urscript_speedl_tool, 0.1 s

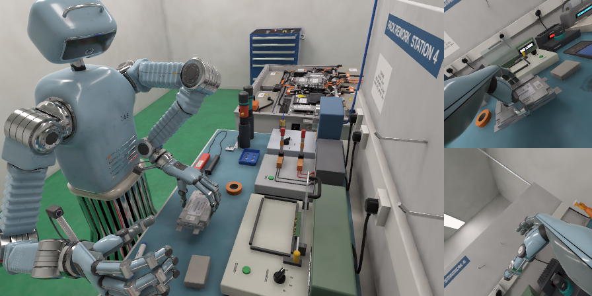R -131 339 297, 85 -14 50, 44 -31 -84, 108, tips 16 23 126, 25 155 127, 7 155 127, -11 156 122, -28 156 103. L -126 601 661, 0 98 -18, -93 6 35, 91, tips 22 -49 130, 25 -157 125, 6 -156 126, -11 -154 121, -28 -156 103. Camera 681, -3 51 86, 100 7 0

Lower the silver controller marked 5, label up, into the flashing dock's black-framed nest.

speedl(in_tool([0.000, 0.000, 0.000, 0.00, 0.00, 0.00]), a=5) # right
rq_move(0) # right
set_thumb([0.000, 0.000, 0.000]) # right
set_index([0.000, 0.000, 0.000]) # right
set_middle([0.000, 0.000, 0.000]) # right
set_ring([0.000, 0.000, 0.000]) # right
set_little([0.000, 0.000, 0.000]) # right
speedl(in_tool([-0.006, -0.213, -0.067, -0.02, 0.06, 0.08]), a=5) # left
rq_move(77) # left
set_thumb([0.000, 0.000, 0.000]) # left
set_index([0.000, 0.000, 0.000]) # left
set_middle([0.000, 0.000, 0.000]) # left
set_ring([0.003, 0.028, -0.002]) # left
set_little([0.000, 0.000, 0.000]) # left
